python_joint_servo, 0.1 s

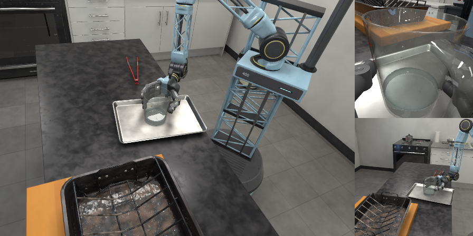R joints 72 54 16 130 108 71 -97, 579 -317 976, 97 20 -13, 21 -98 1, 103, tips 0 -66 176, 30 65 179, 0 61 178, -30 58 178. Torso joints 562. Camera 1301 108 1659, -68 -30 -67, -50 85 13
arm.servo_j([1.248, 0.939, 0.284, 2.264, 1.891, 1.231, -1.697])
arm.gripper.move(0.103)
arm.move_thumb(0.000, -0.066, 0.176)
arm.move_index(0.030, 0.065, 0.179)
arm.move_middle(0.000, 0.061, 0.178)
arm.move_ring(-0.030, 0.058, 0.178)
torso.move(0.562)

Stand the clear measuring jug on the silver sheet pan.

arm.servo_j([1.247, 0.941, 0.283, 2.264, 1.891, 1.228, -1.697])
arm.gripper.move(0.104)
arm.move_middle(0.000, 0.062, 0.178)
